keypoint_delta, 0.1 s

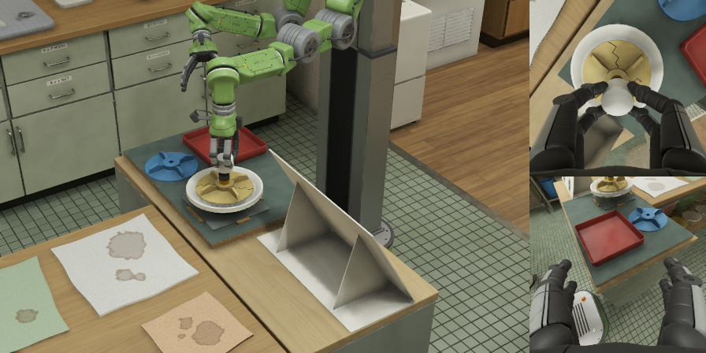R -192 1214 2376, 11 59 -80, -99 5 -10, 126, tips 18 -74 147, 18 74 147, -18 74 147, -18 -74 147. L -111 1186 1873, 0 100 0, 22 1 97, 25, tips 20 20 145, 18 -21 146, -18 -19 146, -18 19 146. Base. Camera 1353, 0 55 83, 100 0 0

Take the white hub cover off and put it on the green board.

R500500500499500500499500500 L534489509504500485498500518t499470484i500544473m500543474r500459474 B500500500
